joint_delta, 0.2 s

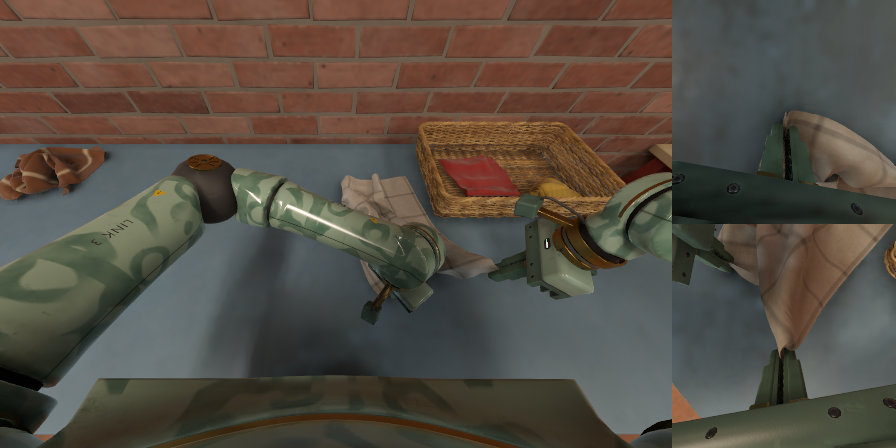R joints 105 92 -106 144 109 -83 10, 318 -295 110, 9 23 -97, 91 -41 -1, 3. L joints 84 -7 -102 102 94 -94 87, 316 -122 15, 8 -11 -99, 81 59 0, 5. Torso joints 275. Base. Head 0 56. Camera 163 0 497, 56 0 -83, 0 -100 0

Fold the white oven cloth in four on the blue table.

R500500500500500500501498 L499503500500498502497495 B500500500
